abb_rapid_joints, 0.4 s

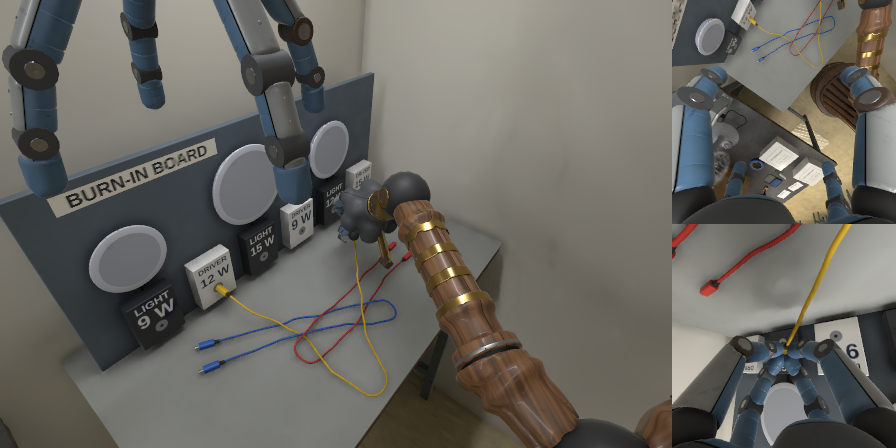R joints -70 62 83 103 -58 -55 -53, 830 -118 99, 68 -28 -67, 71 48 52, 5, tips 0 -15 177, 15 5 177, 0 9 174, -9 -2 174. L joints 56 117 -67 95 -60 108 -41, 618 279 501, 0 0 -100, 0 -100 0, 195, tips 0 110 179, 110 0 179, 0 -110 179, -110 0 179. Torso joints 247. Camera 347 397 616, 57 -55 -60, -68 -73 2
T_ROB_R: MoveAbsJ [-69.7,62.4,82.7,102.8,-58.3,-54.9,-52.7], vmax, fine, tool0;
T_ROB_R: g_MoveTo 4.7;
T_ROB_R: Set_thumb [0.0,-15.0,177.0];
T_ROB_R: Set_index [14.8,4.9,176.9];
T_ROB_R: Set_middle [0.4,9.3,174.1];
T_ROB_R: Set_ring [-9.1,-2.0,173.8];
T_ROB_L: MoveAbsJ [55.8,116.6,-67.3,94.6,-60.2,107.9,-40.9], vmax, fine, tool0;
T_ROB_L: g_MoveTo 195.4;
T_ROB_L: Set_thumb [0.0,109.8,178.8];
T_ROB_L: Set_index [109.8,0.0,178.8];
T_ROB_L: Set_middle [0.0,-109.9,178.8];
T_ROB_L: Set_ring [-109.8,0.0,178.8];
Set_torso [247.1];

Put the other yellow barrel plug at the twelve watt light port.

T_ROB_R: MoveAbsJ [-62.5,58.7,81.0,106.9,-34.7,-65.9,-80.6], vmax, fine, tool0;
T_ROB_R: g_MoveTo 0.0;
T_ROB_R: Set_thumb [0.0,-3.9,170.6];
T_ROB_R: Set_index [-2.8,-0.3,166.5];
T_ROB_R: Set_middle [-0.5,-2.0,166.9];
T_ROB_R: Set_ring [1.9,0.3,167.1];
T_ROB_L: MoveAbsJ [55.9,116.6,-67.3,94.7,-60.2,107.9,-40.9], vmax, fine, tool0;
